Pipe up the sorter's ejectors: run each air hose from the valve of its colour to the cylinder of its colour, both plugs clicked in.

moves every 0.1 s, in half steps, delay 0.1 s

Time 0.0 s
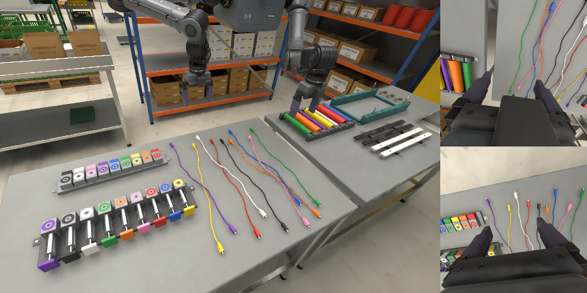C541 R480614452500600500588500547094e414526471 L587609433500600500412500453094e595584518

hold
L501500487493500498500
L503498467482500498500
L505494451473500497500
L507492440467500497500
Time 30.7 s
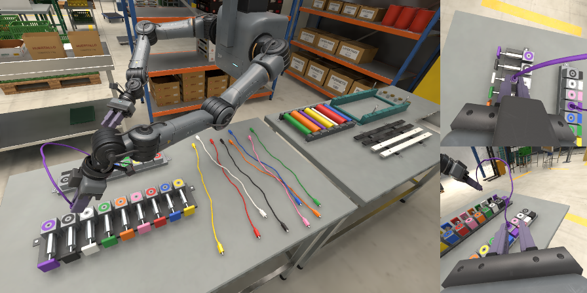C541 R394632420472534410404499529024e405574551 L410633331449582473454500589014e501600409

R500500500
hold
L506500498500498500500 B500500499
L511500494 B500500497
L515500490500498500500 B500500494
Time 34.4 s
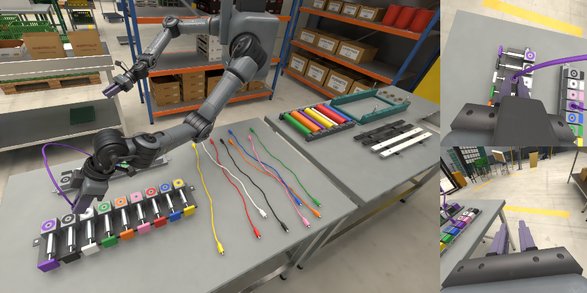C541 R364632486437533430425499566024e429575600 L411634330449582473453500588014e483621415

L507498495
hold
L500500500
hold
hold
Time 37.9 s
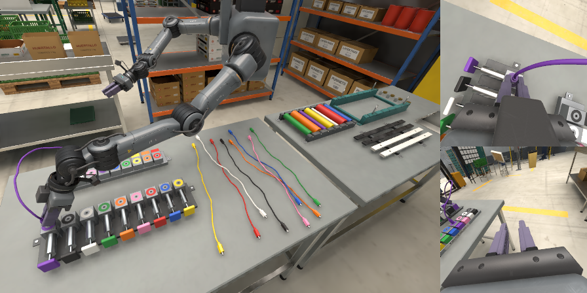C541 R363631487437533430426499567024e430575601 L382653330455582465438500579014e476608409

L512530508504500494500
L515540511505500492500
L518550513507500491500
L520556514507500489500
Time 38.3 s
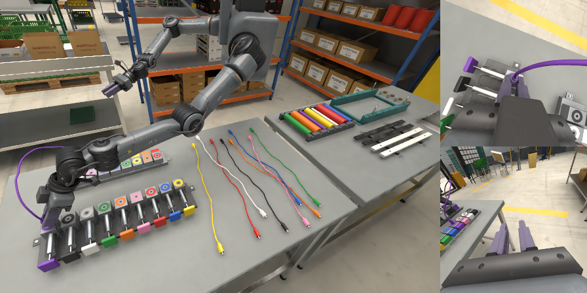C541 R363631486437533430426499567024e430575601 L382654330455582465438500579014e476609409

L521560516
hold
hold
hold
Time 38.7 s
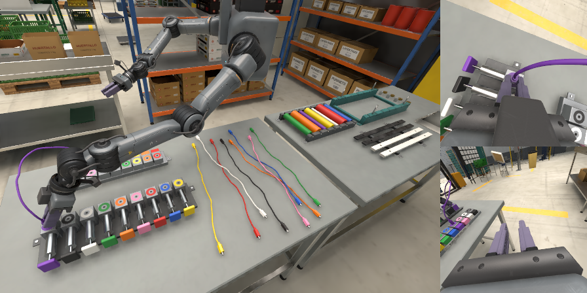C541 R363631486437533430426499567024e430575601 L382655330455582465438500579014e477610409

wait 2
L510526509504500494500
L501504504500500500500
L498496501
L497490499500500500500
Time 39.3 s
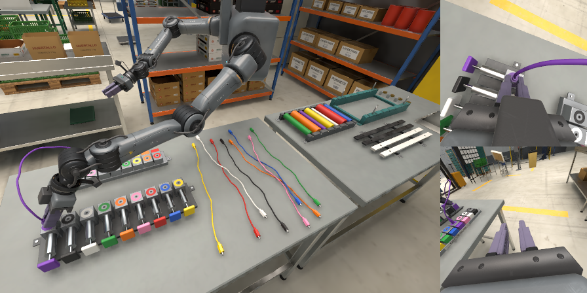C541 R364632487437533430426499567024e430575601 L382655330454581464438500579014e477610409

hold
hold
hold
L500500500500500500500
hold
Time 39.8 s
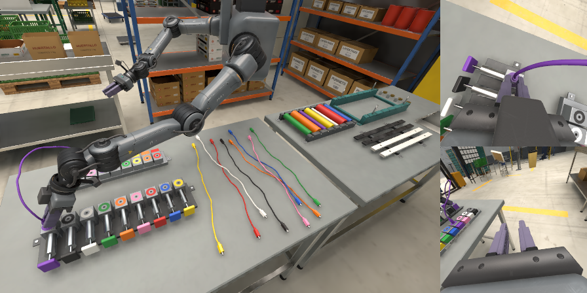C541 R364631487437533430426499567024e430575601 L382655330455582464438500579014e476608408

hold
hold
L498500501500500500510
hold
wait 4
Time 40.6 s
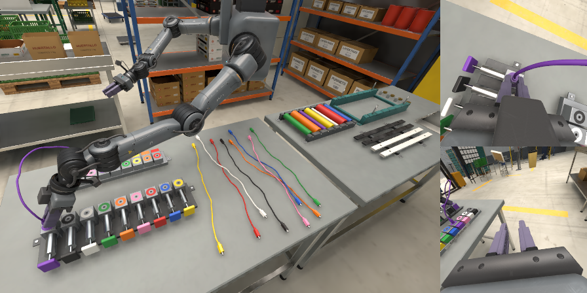C541 R364632487437533430426499567024e430575601 L382655330455582464438500579014e476608409

hold
L500500500
hold
L506494504
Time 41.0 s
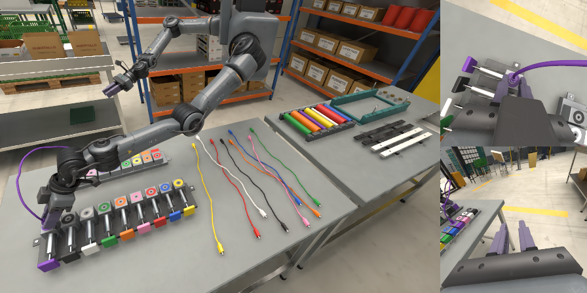C541 R364632487437533430426499567024e430575601 L382655331455582464438500579024e476608409

L515484511499500503500
L526478522
L534472528
R500502500 L524458519
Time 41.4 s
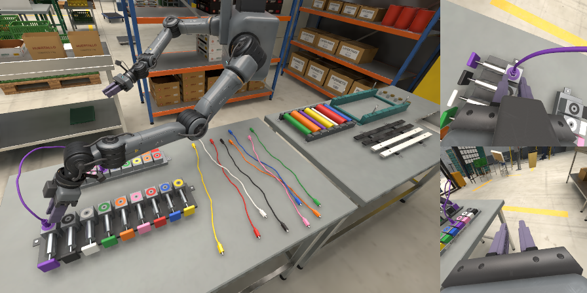C541 R364632487437533430426499567024e430575601 L386651334454581464438500579024e480615411

R500504500 L508442505
R504510500502498499500 L499414498
R515516505503496497504 L499388498502500499504
R538518516505490492500 L500376500
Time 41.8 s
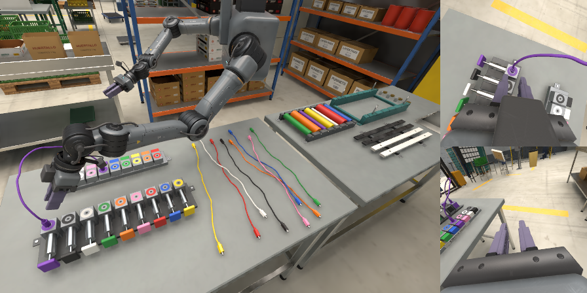C541 R364633487437534430425499566024e430575601 L388638336454581464438500579024e480617412

R565518525510484486500 L500376500
R591516536516480481500 L499392503497504499500
R612516543521476477500e516450554 L497408508494508496500
R619514545525474476500e515446546 L494432528485522489500
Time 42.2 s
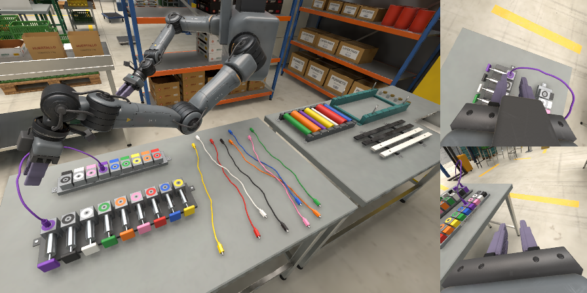C541 R381637493452547426417503556028e432571609 L388609336454581464440501580028e474607409

R615512544525476476500e516450537 L487454552477538483500e494494502
R604510542524482478500 L484474564471548479500e489508517
R589508539523486481500 L484484566467552476500
R577506535521488481500 L482494567465552475500
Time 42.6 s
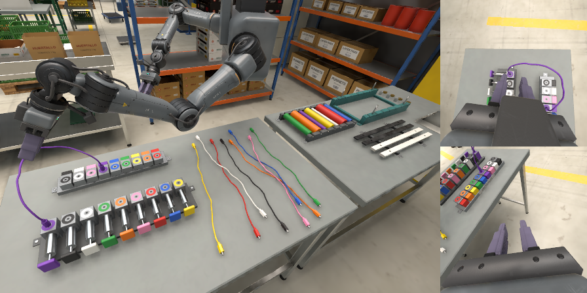C541 R405639503473567431410508544028e435561618 L386599347454580462468524592028e471605411

R571506529520488484500 L482500567464552473500
R564506527518490487500 L484504566464550473500
R559504525518494487500 L484504564464550473500
R556504524517494487500e500470487 L484506564463550471500
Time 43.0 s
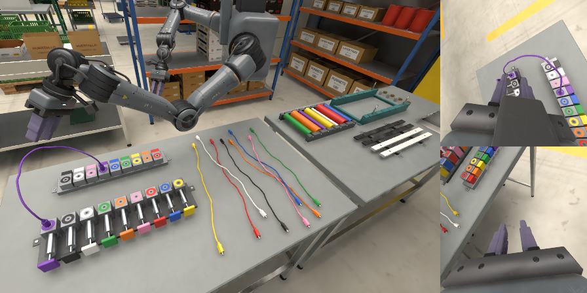C541 R420640510486578439409513538028e437555620 L382599362455579458512552584028e470608415

R552504523517494489500 L484506564463548471500
R544504520514496492500 L486504554470540477500
R534502515509498495500 L488502543478530482500
R520500507505500496500 L494502524488516490500
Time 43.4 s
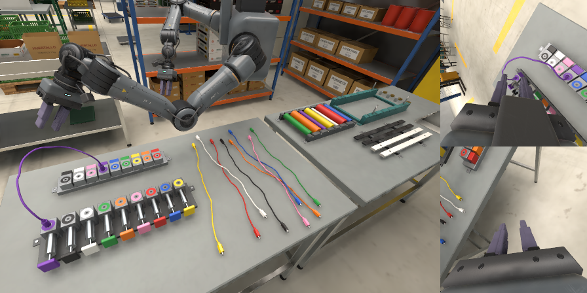C541 R431641515493585448408515537028e437549618 L379600375455576453548565559028e470610418

R505500502
L500500500499500498500
hold
hold
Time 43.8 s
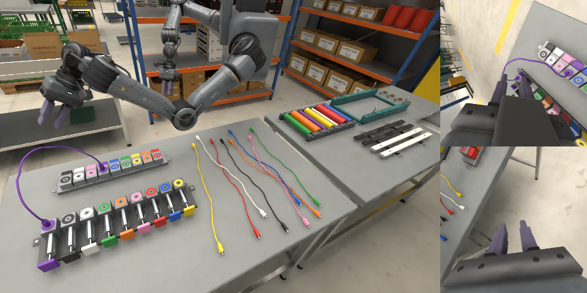C541 R433641515494586450408516537028e437549618 L378600377456576452553565554028e469610419

B499500506
B496499518
B493497532
B490496545
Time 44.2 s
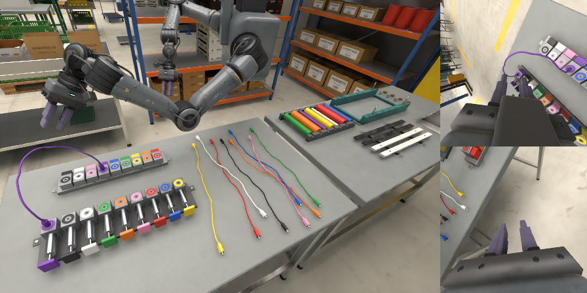C541 R434641512496586449407516534028e435549616 L384600372458576451551565556028e472610418

B487496556
B485497564
B484497569
R502500499 B484497570
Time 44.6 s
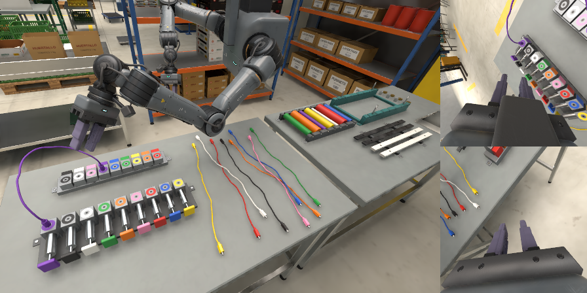C541 R443641497506586450403516516028e426549601 L419600351467576444540565564028e495610412

B484497569
B485498564
B487499556
B489499546
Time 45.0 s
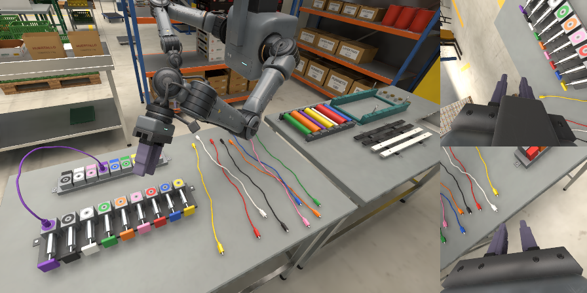C541 R455641484515586452401516498028e418549580 L459600336478576439528565571028e526610410

B492499534
L498500501 B495499520
B498500509
B498501510
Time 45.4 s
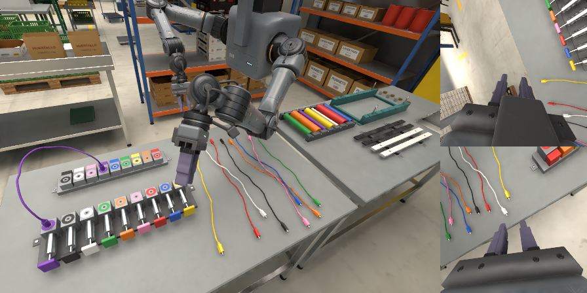C541 R464641477520586454402516487028e416549568 L485600330485576437519565573028e542610411

B496502522
L504500499500500500500 B492503537
B489505550
B487506560
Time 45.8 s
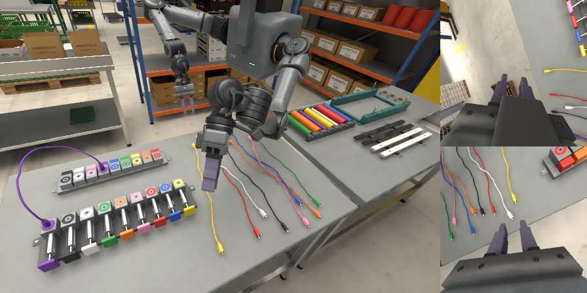C541 R471641471524586455404516479028e416549560 L504600326490576436513565575028e552610412

B485506566
B484506570
B484506571
B485505567
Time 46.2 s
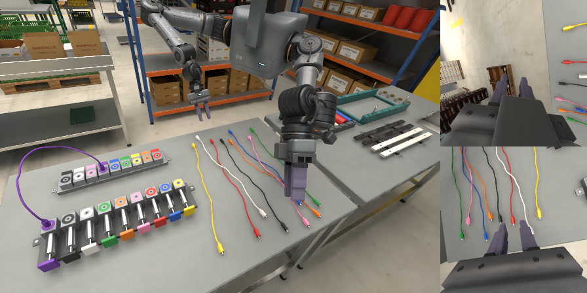C541 R492641459533586461410516459028e419549536 L555600324504576435497565576028e583610418

B487505562
B489505554
B491504543
B493503530
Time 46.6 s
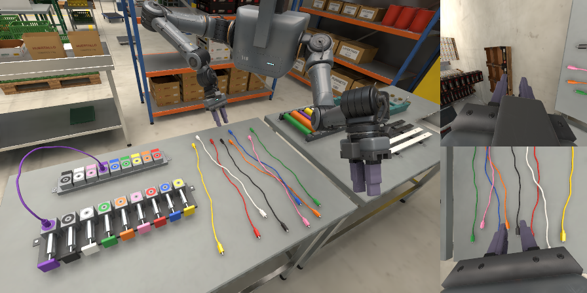C541 R512641452539586468419516443028e427549513 L598600331516576437483565574028e610610429

B496501515
hold
hold
hold
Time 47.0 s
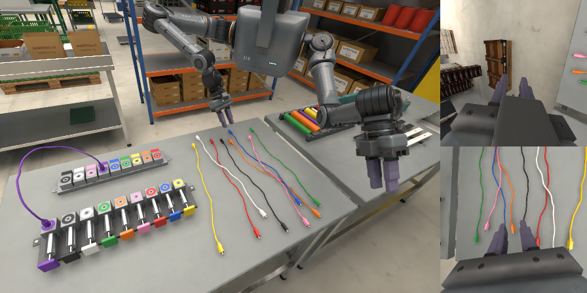C541 R516641451541586470422516440028e430549507 L608600334518576438480565573028e618610434

hold
hold
hold
hold
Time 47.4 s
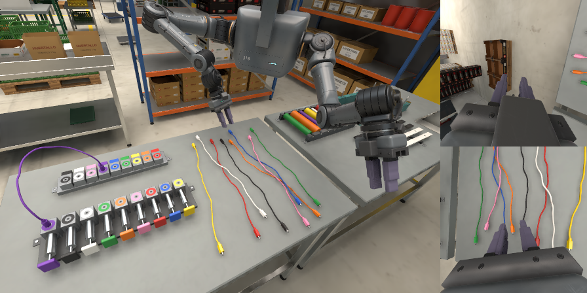C541 R516641451541586470421516440028e430549507 L607600334518576438480565573028e617610433

R501502502506498504500 L489504504501508491500
R499506503514498508500 L473508508503518480500
R497510503522496513500 L456516512505530468500
R495512504529496519500 L444524515507540457500
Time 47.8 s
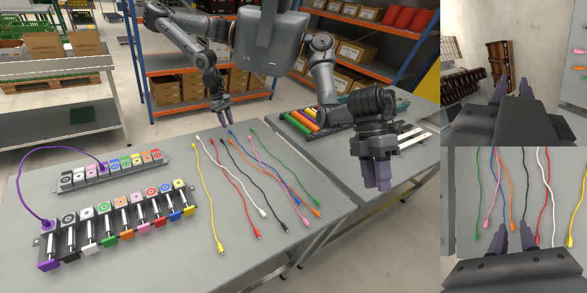C541 R516642452537590476422517440028e432547505 L603602335520575437495565576028e617610434

R496514506532498522500 L442530516508542452500
R496518506531500525500 L444534515508542452500
R496520506530502527500 L444542515508540452500
R495520504530504527500 L440550516509540450500
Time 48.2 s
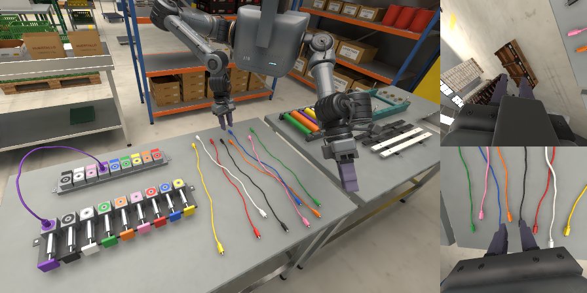C541 R515646453521598499419517443028e444542493 L590609339526570433542554573028e617611434

R495520504528506528500 L438560517509540450500
R493522505526506529500 L440568516510538452500
R495526504522506530500 L444582517510534452500
R495528504519508529500e587510459 L447596513508532454500
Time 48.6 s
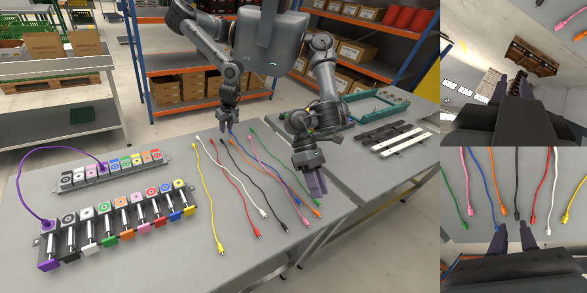C541 R514651454500598519414510450028e461542481 L576623342532563429578525558028e619609433

R495532504515506522500e567520468 L459606511506524466500
R496536501510504515500e551526476 L469612509506516476500
R496536501506504511500e530528484 L481608507503510486500
R500532500502502506500e515526490 L493596503502506493500
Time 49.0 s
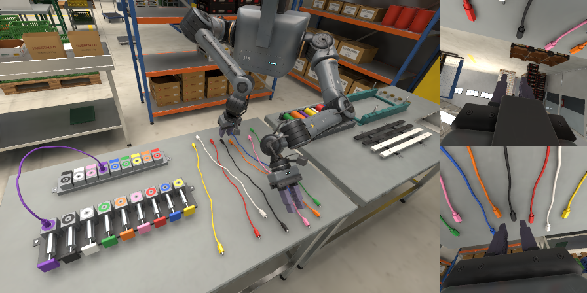C541 R513658455486594530411501455028e477546473 L568647345536558426589502545028e619603430

R500524500e509516495 L498572501
R499516498 L499548503
R499508498 L499524503
L498508501
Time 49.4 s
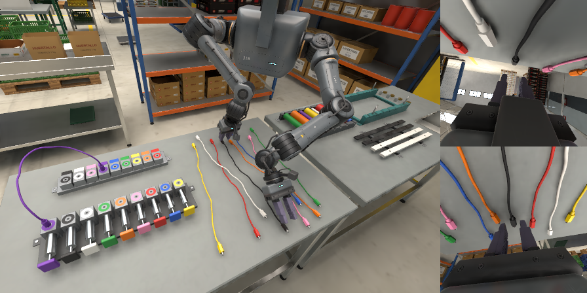C541 R513663454484594531411500455028e479551472 L568661345536557426590500543028e617602429

hold
hold
hold
R496512512500502500500 L498512501
R492524524 L496524500
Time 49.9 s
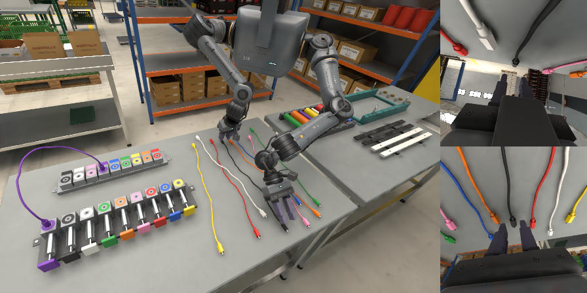C541 R513663454484594530411500455028e479551472 L568661345535557426590500543028e617602429

R493528520500502500500 L494528500
R496526506 L496526501
R499520498 L500520500
R502516499 L502518499
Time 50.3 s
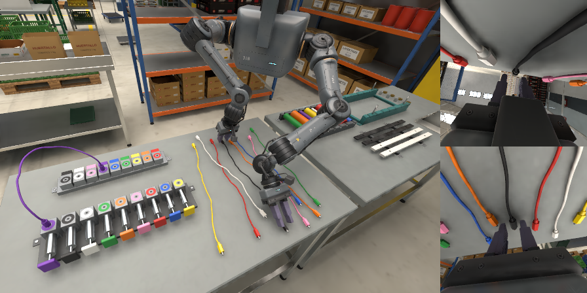C541 R511669458485594531410500456028e477555472 L567667345535557426590500543028e615603429

R502514499 L500514500
R500512500 L498510501
L500506500
hold
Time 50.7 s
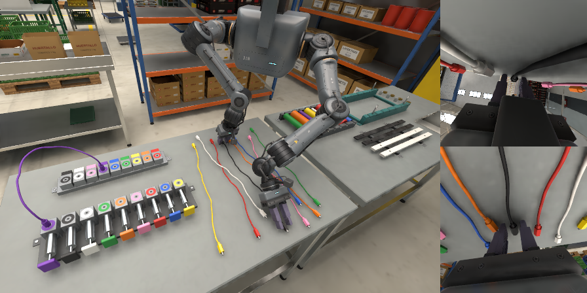C541 R512672458485594531410500456028e478557471 L567670345536557426590500543028e614603430

R500502500500500500472 L500504500500500500472
hold
hold
hold
hold
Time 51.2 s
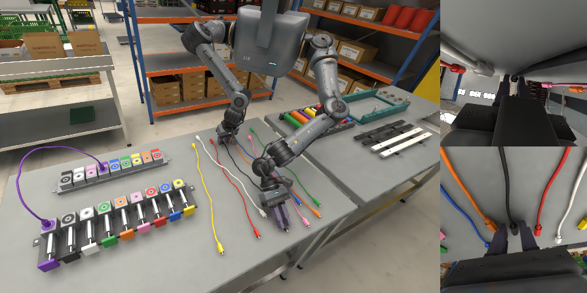C541 R512672458485594531410500456028e478557471 L567670345536557426590500543019e614603430

hold
hold
hold
R500474500 L502486499
R502446495501500497500 L503470497500498504500
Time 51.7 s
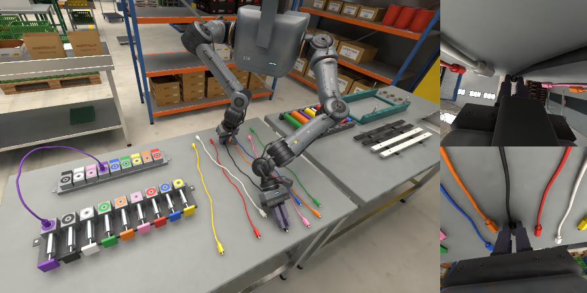C541 R512672458485594531410500456014e478557471 L567670345536557426590500543014e614603430

R516430475499496481500 L513456489496486523500
R533424458496490467500 L526454484491472540500
R543432445493488460500 L533460481490464548500
R547448437492486456500 L535470478490460553500
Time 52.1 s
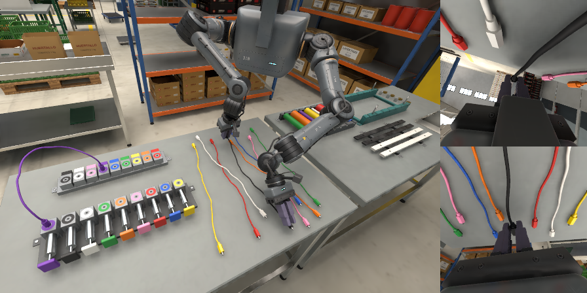C541 R515657453497596529413511453014e472548474 L570662343534561428583516553014e619604430

R546456436489486455500 L535478478490458553500
R547460437486486456500 L533480479490458553500
R546466440484488457500 L531482480490458553500
R544468441482488458500 L532482482489458551500
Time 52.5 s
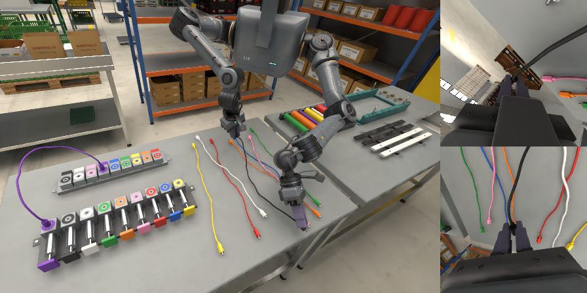C541 R526647439526594522426534442014e465547477 L577656338529569433549549572014e625608433

R544470441479488461500 L533482479491456550500
R544472436477488462500 L533482479492456552500
R544474436475488462500 L533484479494454552500
R542474437473490463500 L533484479493454550500
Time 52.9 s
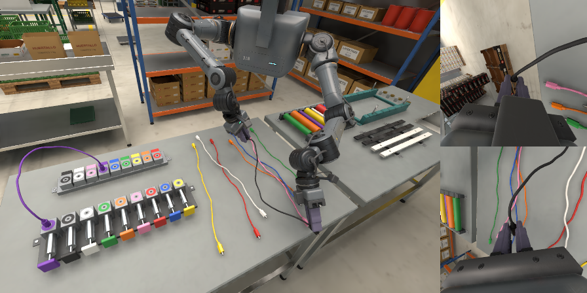C541 R536640425552585512445544429014e461552478 L584652334522575437499564576014e628613437

R541476438470492466500 L530486478493454550500
R541478440469492469500 L528486479495454549500
R541480440467492470500 L531488480497454548500
R541482438465494470500 L531488480497454548500
